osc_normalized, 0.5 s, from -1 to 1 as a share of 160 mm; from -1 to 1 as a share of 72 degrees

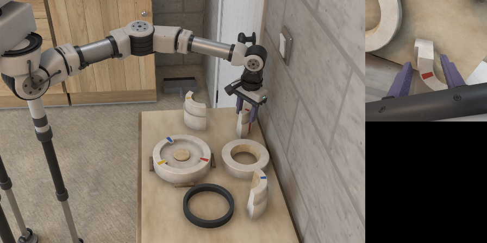R 820 323 98, -5 3 -100, -87 50 6, 48. Base. Camera 955 -824 971, -23 75 -62, 96 30 0

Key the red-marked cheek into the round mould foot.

[-0.001, 0.003, -0.009, -0.003, 0.003, -0.001, 1.00, 0.000, 0.000, 0.000]
